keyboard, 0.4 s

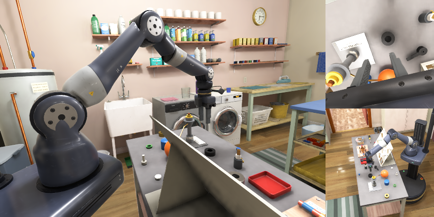R 193 243 741, 0 100 0, 35 0 -94, 45. Base. Camera 1216, -2 23 97, 100 7 0

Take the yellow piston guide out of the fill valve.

> a37 r38 w67 q4
